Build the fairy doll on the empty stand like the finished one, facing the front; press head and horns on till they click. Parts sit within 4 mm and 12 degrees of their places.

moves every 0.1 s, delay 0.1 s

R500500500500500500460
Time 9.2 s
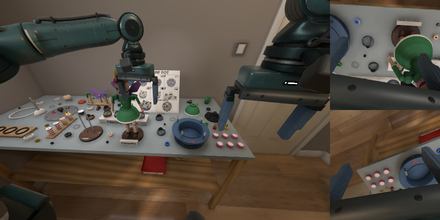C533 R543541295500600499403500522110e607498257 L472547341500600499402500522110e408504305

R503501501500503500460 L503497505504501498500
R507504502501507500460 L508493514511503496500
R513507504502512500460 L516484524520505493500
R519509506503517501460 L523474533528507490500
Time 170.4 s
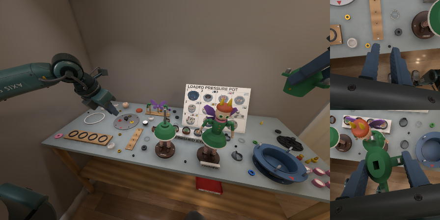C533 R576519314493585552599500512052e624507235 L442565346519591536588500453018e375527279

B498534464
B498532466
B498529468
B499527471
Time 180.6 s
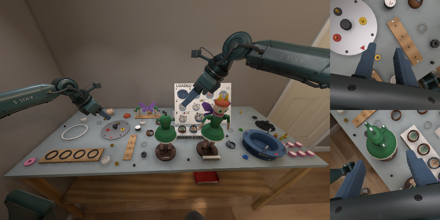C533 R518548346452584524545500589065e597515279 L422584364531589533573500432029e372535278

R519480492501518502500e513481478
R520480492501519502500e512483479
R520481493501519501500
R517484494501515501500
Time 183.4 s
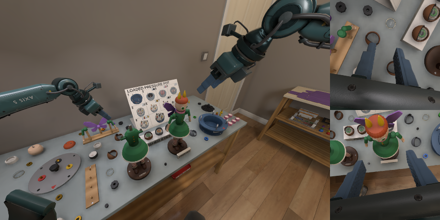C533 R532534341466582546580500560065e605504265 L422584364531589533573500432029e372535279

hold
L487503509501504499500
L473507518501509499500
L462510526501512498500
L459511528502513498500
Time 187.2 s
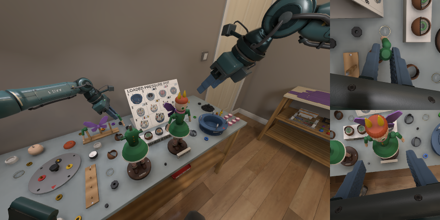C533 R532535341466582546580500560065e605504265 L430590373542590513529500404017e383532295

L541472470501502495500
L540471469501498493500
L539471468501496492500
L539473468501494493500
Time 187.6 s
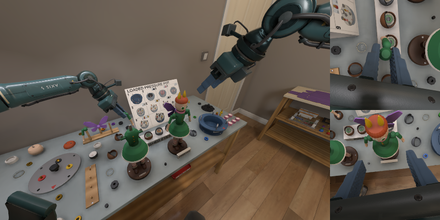C533 R532534341466582546580500560065e605504265 L447578361548587513525500403017e380529291

L539476467501491494500
L540479467501488495500
L540482466501487496500e503486499
L540485464501486498500e507482504
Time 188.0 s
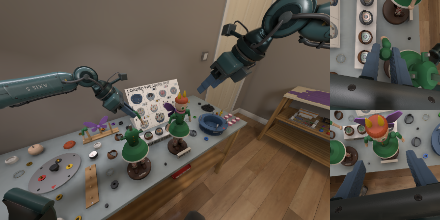C533 R532534341466582546580500560065e605504265 L464568347553582522538500407017e378527287

L535490460499487501500e510480507
L528497457497490503500e513480509
L514506459495496505500e510486506
L502511465495500507500e504493503
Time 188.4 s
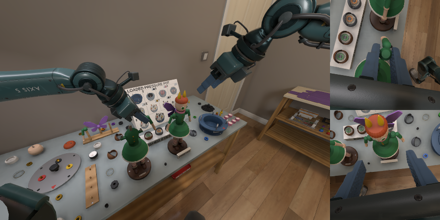C533 R532534341466582546580500560065e605504265 L479563331547583531553501415017e382519290

L496509480496502505500e501498500
hold
hold
L500500500
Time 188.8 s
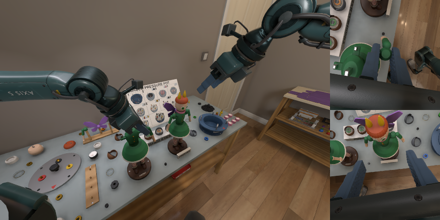C533 R532534341466582546580500560065e605504265 L479566322542587526552500415017e383517290

L500500501
L497501506501499499500
L492502513
L487505520501500498500
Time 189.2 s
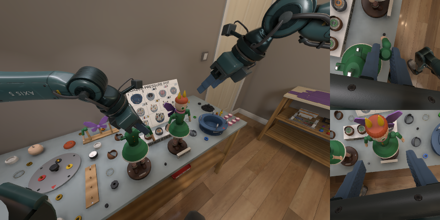C533 R532534341466582546580500560065e605504265 L478567323543586527553500415017e383518290

L484506525502500497500
L488508520
L493509511501499499500
L498506504
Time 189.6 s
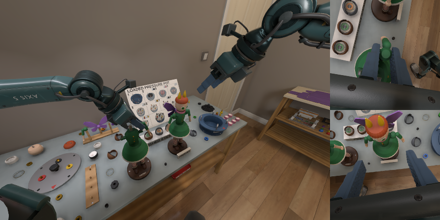C533 R532534341466582546580500560065e605504265 L473570331545585528553500415017e379523287

hold
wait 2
L500501499
hold
L499503499500501500500
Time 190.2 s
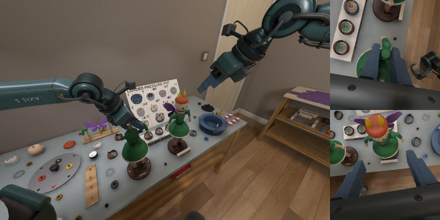C533 R532534341466582546580500560065e605504265 L473571332545584529553500415017e379524287

L500504500
L500505500
L500505500
L500505500
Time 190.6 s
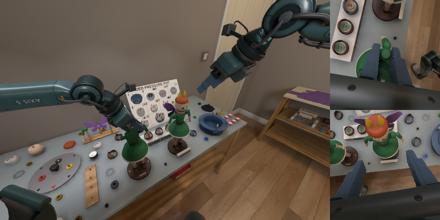C533 R532534341466582546580500560065e605504265 L473572332545584528553500415017e378525287

L500505500
L500505500
L500504500
L500503500
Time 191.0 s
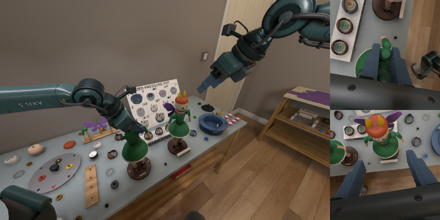C533 R532534341466582546580500560065e605504265 L473574332546584528553500415017e378525287

L500501500
hold
hold
L500500500500500500514
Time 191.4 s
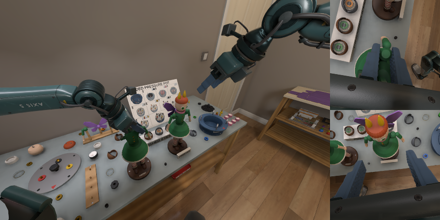C533 R532534341466582546580500560065e605504265 L473575332546584528553500415017e378525288

hold
hold
L500500500
L498497499
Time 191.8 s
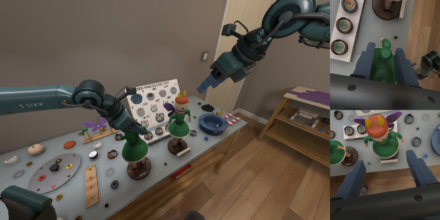C533 R532534341466582546580500560065e605504265 L473575332546584528553500415031e378525287

L494491497
L490483494
L487476491
L482472492499500502500
